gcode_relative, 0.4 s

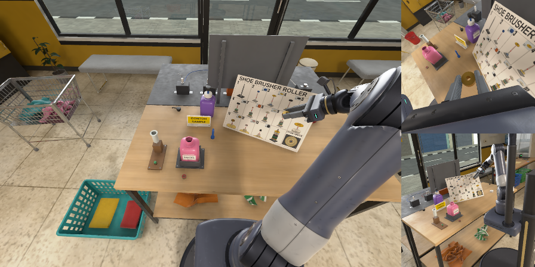R 528 -176 277, 39 64 -67, 85 -52 0, 31. Base. Head 2 50. Camera 19 156 733, 65 3 -76, 4 -100 0

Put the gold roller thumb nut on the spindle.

G91 G1 X-65.0 Y-84.0 Z18.8 A1.6 B-0.8 C-0.7 S21.4
